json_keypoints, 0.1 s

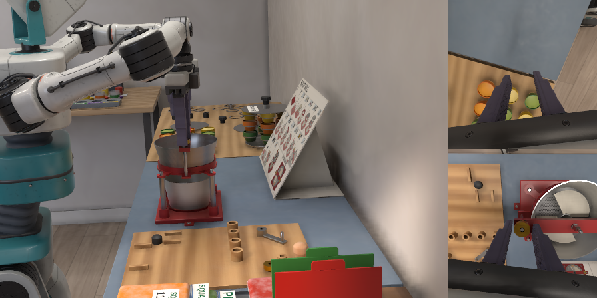R 403 -124 216, 0 0 -100, 35 94 0, 36. L 491 408 178, 1 0 -100, -98 -22 -1, 40. Base. Camera 150 -1562 571, 23 94 -26, 97 -25 -4
{"right": {"points": [402.6, -124.5, 336.0, 393.1, -150.6, 215.9, 412.8, -98.2, 216.0]}, "left": {"points": [490.7, 408.4, 297.6, 462.0, 401.8, 177.5, 520.8, 414.8, 177.8]}, "base": [0.0, 0.0, 0.000]}

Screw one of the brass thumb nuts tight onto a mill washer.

{"right": {"points": [402.6, -124.9, 335.9, 406.4, -152.4, 215.9, 399.2, -96.8, 216.0]}, "left": {"points": [490.8, 408.3, 297.8, 462.2, 401.7, 177.6, 520.9, 414.7, 177.9]}, "base": [-0.2, -0.1, 0.000]}
